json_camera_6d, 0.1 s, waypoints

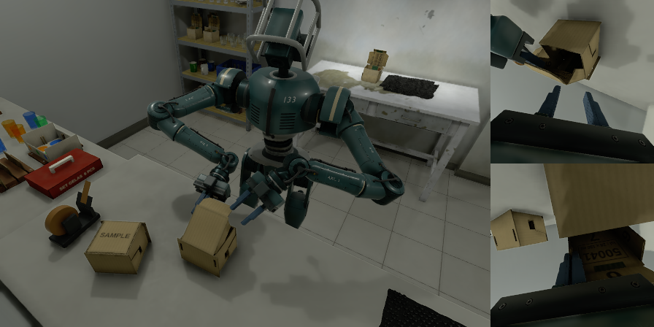R -150 149 849, -44 73 -53, 89 30 -33, 2. L -15 143 784, -75 66 7, 58 71 -41, 44. Base. Camera 782, 0 -79 -62
{"right": {"position": [-0.150, 0.149, 0.849], "rotation": [0.081, 0.616, 0.783, 0.894, 0.303, -0.331], "gripper": 0.002}, "left": {"position": [-0.015, 0.143, 0.784], "rotation": [0.318, 0.261, 0.911, 0.581, 0.706, -0.405], "gripper": 0.044}, "base": [0.000, 0.000, 0.000]}

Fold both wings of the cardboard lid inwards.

{"right": {"position": [-0.150, 0.151, 0.850], "rotation": [0.085, 0.609, 0.788, 0.893, 0.305, -0.332], "gripper": 0.000}, "left": {"position": [-0.058, 0.155, 0.773], "rotation": [0.426, 0.164, 0.890, 0.522, 0.759, -0.390], "gripper": 0.079}, "base": [0.000, 0.001, 0.000]}
